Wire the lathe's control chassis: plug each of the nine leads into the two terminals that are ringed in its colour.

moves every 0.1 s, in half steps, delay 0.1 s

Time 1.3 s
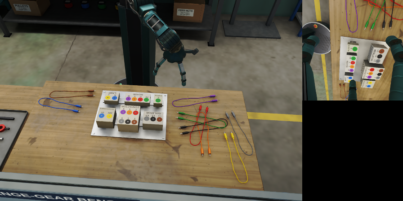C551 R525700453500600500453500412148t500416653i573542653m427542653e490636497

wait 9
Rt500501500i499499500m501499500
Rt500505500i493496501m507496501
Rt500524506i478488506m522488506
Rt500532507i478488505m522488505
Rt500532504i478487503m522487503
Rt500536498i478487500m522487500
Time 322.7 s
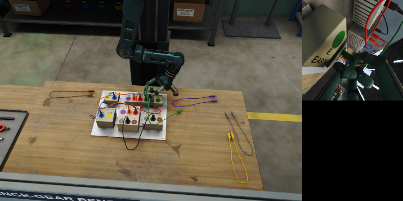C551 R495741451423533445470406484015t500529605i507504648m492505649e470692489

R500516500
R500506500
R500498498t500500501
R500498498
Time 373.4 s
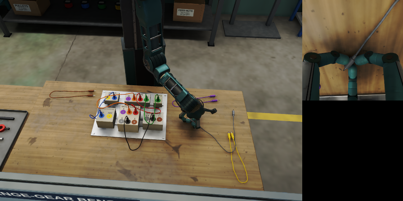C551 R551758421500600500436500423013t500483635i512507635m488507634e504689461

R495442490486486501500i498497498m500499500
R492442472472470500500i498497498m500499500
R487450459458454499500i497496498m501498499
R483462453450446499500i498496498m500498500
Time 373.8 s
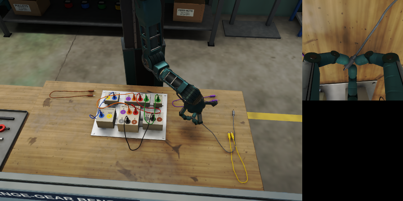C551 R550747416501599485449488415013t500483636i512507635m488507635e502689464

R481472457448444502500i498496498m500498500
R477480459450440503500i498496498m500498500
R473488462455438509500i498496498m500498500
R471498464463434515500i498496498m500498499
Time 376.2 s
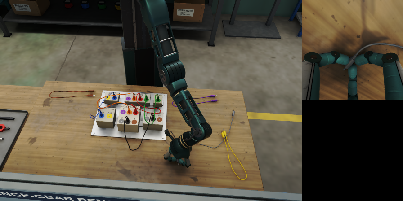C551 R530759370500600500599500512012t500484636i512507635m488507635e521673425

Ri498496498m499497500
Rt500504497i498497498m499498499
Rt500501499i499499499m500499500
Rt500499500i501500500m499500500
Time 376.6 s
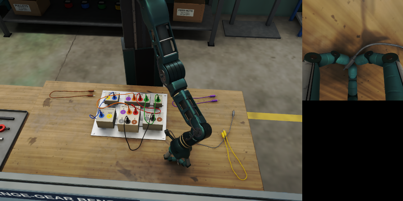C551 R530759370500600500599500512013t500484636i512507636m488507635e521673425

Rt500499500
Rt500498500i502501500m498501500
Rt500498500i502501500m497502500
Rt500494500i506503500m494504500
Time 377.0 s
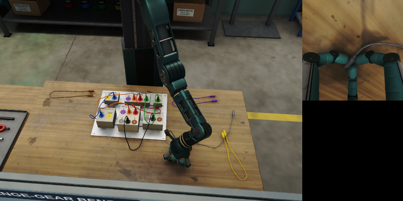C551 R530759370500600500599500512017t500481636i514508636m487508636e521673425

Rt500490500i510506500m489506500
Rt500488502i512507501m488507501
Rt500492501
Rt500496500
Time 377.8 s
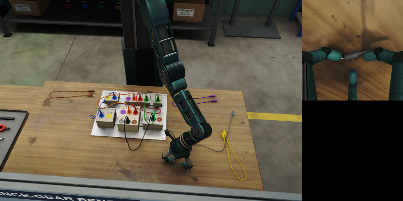C551 R530759370500600500599500512047t500467637i527516637m472516636e520673425

R500460500
R500444500
R500444500
R500458502
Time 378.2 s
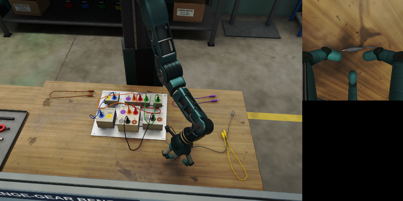C551 R530750370500600500599500512047t500468636i527516637m472516636e519675429

R500478500
R500492500
hold
hold
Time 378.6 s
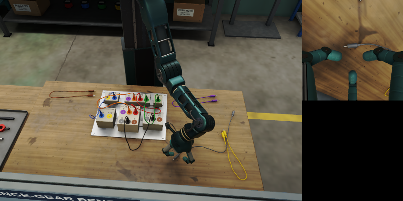C551 R530745370500600500599500512047t500468636i527516637m472516636e518677430

Rt500504505i492495504m508495504
Rt500512508
Rt500513506i492495504m508495504
Rt500522495i492495503m508495503
Rt500525487i491495502m508495502
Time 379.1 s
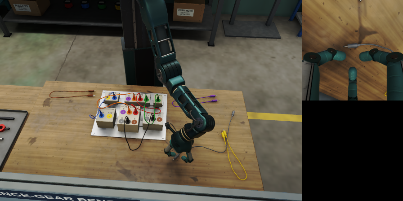C551 R530745370500600500599500512030t500478644i520512641m479512641e518677430

Rt500525486i491495502m509495502
Rt500522483i493496502m508495502
Rt500519483i497498503m504497503
Rt500517483i501500504m500500504
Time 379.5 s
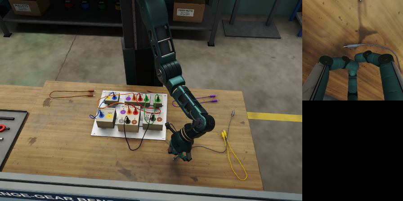C551 R530745370500600500599500512006t500508627i511506644m489507644e518677430

Rt500515486i503502505m497502505
Rt500509491i504502505m496502505
Ri504502504m496502504
R500498500
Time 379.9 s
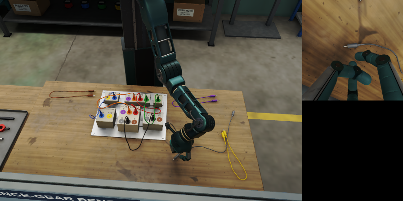C551 R530745370500600500599500512022t500528608i513508650m487507650e518677430

R502488502500498502500
R504478506498494506500
R509480513493482521500
R513488521488470533500
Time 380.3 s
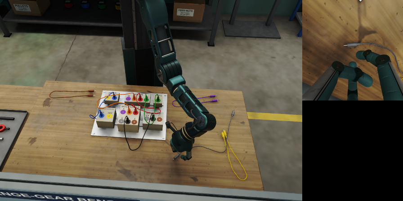C551 R530743371498600499599502514026t500529607i515509652m485509652e518677431

R518494525485460541500
R518496525483456541500
R516498525483454541500
R514502523481454539500
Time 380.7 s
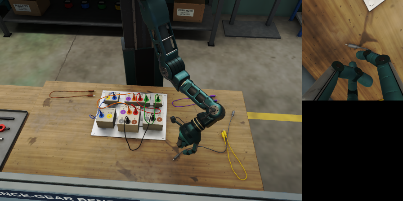C551 R533741375474595485588530537026t500529607i515509652m485509652e522680440

R510512523482458535500
R507522522486464527500
R503528510491478515500
R498528500
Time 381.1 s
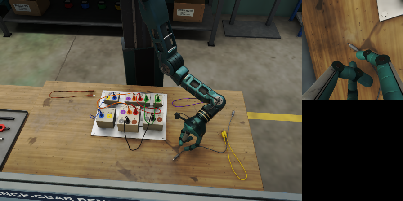C551 R535743379459584464563555555026t500529607i515509652m485509652e522684450

R496518496
R498508498
hold
hold
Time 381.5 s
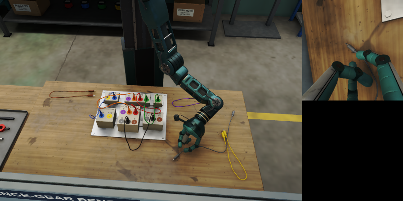C551 R534747379458582461560557556026t500529607i515509652m485509652e522683451

R494510494
R487522489
R485528487
R485528487
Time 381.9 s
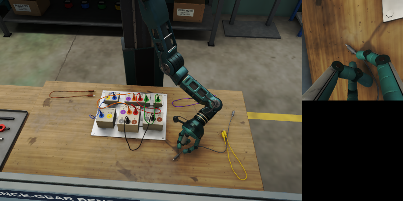C551 R533749378458582461560557556026t500529607i515509652m485509652e523683449

R489524491
R494520496
R498514498
R498510498
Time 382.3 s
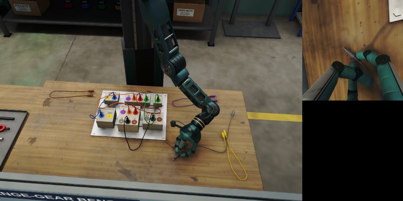C551 R531754376458582461560557556026t500529607i515509652m485509652e524682446

Rm499501501
Ri503502502m497502502
Ri504502503m496502503
hold
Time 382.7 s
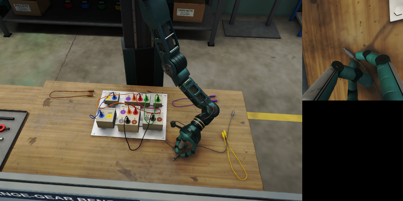C551 R531754376458582460560557556025t500529607i514508651m486508651e525681446

Ri505503503m495503503
Ri506504503m494504503
R498506498
hold
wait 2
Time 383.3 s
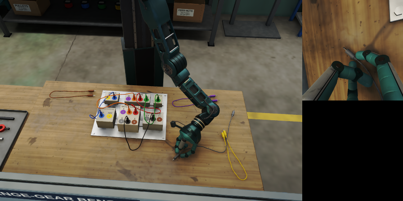C551 R531754376458582460560557556025t500529607i515508652m486508652e525681446

Ri488493493m512493493
hold
hold
hold
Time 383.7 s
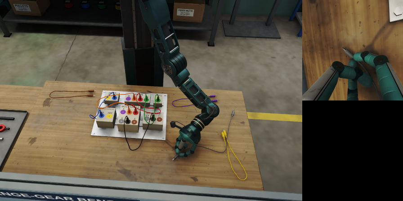C551 R531755376458582461560557556015t500529607i508505649m492505649e525681446

Ri493496496m505497497
hold
Rt500500496i493496495
R500500500t500499497i492496495
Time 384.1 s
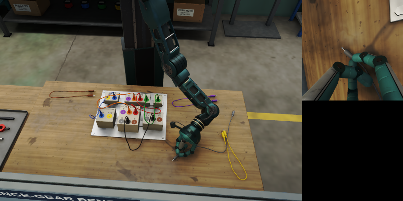C551 R531755376458582461560557556014t500529607i507504648m492504649e525681446

Rt500499497
hold
hold
R498504500t500501502
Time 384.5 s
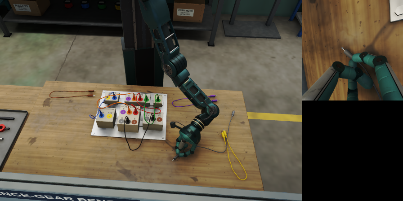C551 R531755376458582461560557556014t500528603i507504648m492504649e525681446

R498506500t500501503
R500506498t500501503
R500502498
R500488500
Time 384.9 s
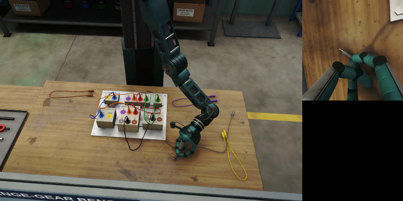C551 R531756376458582461560557556014t500529606i507504648m492504648e525681445

R498474500t500500498
R500464500
R498462502
R500476502
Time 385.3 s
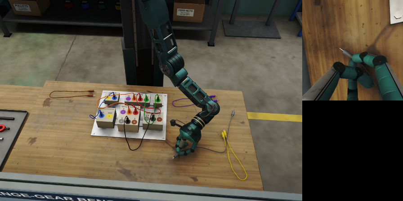C551 R531750376459582461560557556014t500529605i507504648m492504648e522683448

R500492500
hold
hold
hold
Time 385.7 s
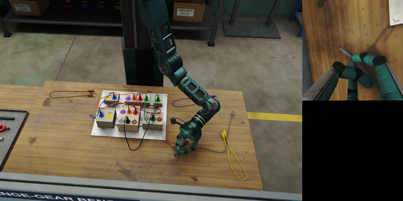C551 R531748376459582461560557556014t500529604i507504648m492504648e521683449

hold
hold
hold
hold
hold
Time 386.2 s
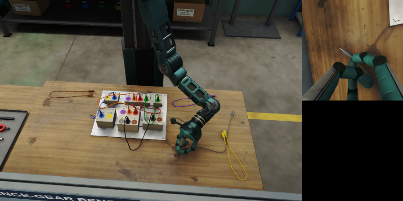C551 R531748376458582461560557556014t500529604i507504648m492504648e521683449

hold
hold
hold
hold
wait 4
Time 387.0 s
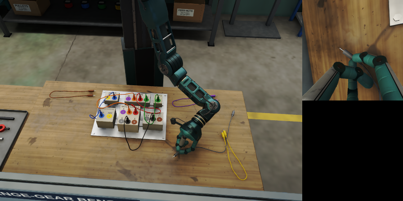C551 R531748376458582461560557556014t500529604i507504648m492504648e521683449

hold
R500486500
R498468500502502500500
R488442501508516493500
R480422501515530487500
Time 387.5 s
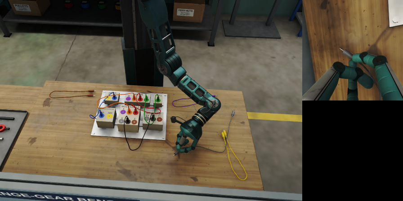C551 R530744376458583462561556556014t500529604i507504648m492504648e520684450

R474408500519540479500
R470404500518542475500
R470408500510530469500
R470414504498516466500
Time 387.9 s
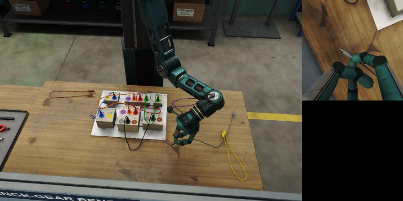C551 R525725377466592484582538542014t500529604i507504648m492504648e519683446

R466420508486506465500
R463424513476504466500
R453428519467510462500
R446434524463516458500
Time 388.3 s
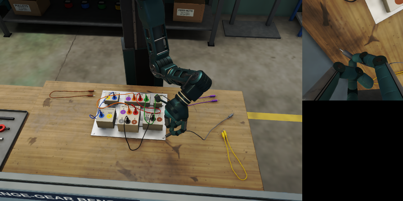C551 R518708378490596474592519534014t500529604i507504648m492504648e511686449

R436448524463524452500
R431464521464530444500
R430482505468532442500
R433494489472530442500
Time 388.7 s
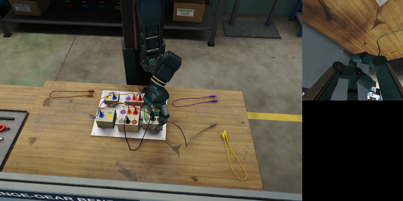C551 R506698382517584449598489515014t500529604i507504648m492504648e500689461

R433504481476526444500
R431510481480526447500
R425516491486526449500
R422518507491524451500
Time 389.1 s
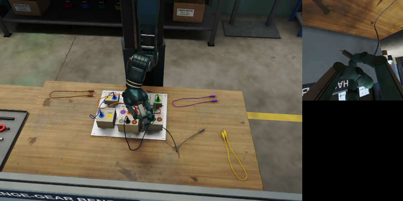C551 R492699378536564432588452501014t500529604i507504648m492504648e497690471

R422520531495524454500
R423522551499524456500
R435526569505522458500
R447528580507518461500
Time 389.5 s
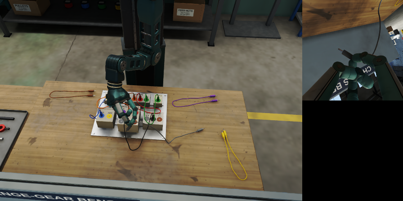C551 R475703385543549424566425489014t500529604i507504648m493504648e499690474

R464530589510514465500
R474534592510512465500
R474540586509506461500
R467548574509498459500
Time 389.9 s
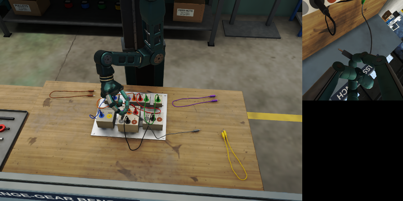C551 R468709403547541422542412479014t500529604i507504648m493504648e503690475

R467560550510492465500
R474568526510488473500
R487560509509492485500
R496544502
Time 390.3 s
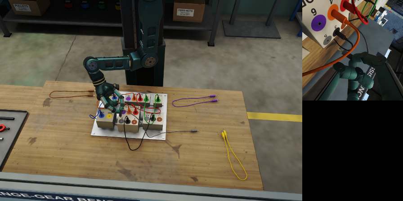C551 R462722412560533427521406475014t500529604i507504648m493504648e495690471

R502524502
R502508502
hold
hold
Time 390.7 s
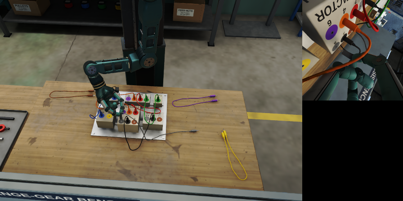C551 R462726413560534428521406474014t500529604i507504648m493504648e494690470

hold
hold
R500504498500500494500
R500506498499500488500
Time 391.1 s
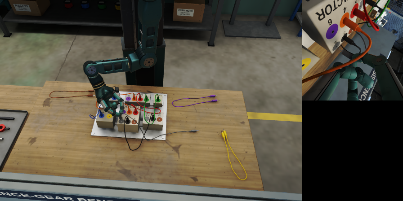C551 R462726413560534428521406473014t500529604i507504648m493504648e494690470

R498508500499500490500
R498508500
R498512498
R500514500
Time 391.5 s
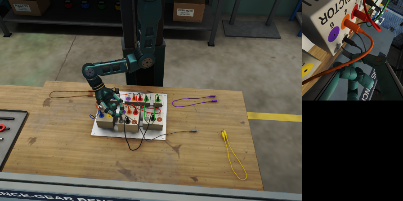C551 R462728412562530428516405474014t500529604i507504648m493504648e492690470

R502514500
R500512500
R500508500
hold
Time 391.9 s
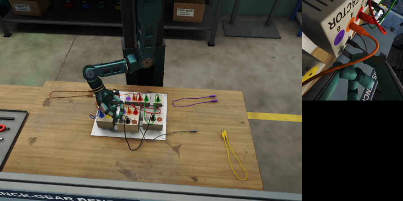C551 R462730412562530428516405474014t500529604i507504648m493504648e491690470

hold
hold
hold
Ri509505501m491505501
Rt500500501i509505500m491505500
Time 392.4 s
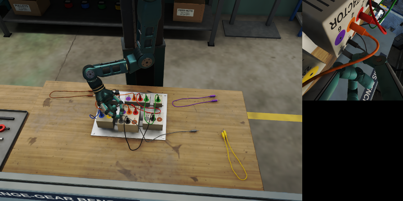C551 R462730412562530428516405474014t500529604i507504648m492504648e491690470

Ri509505499m491505499
Rt500500502i506503502m495503502
Ri501500504m500500504
Ri497498503m503498503
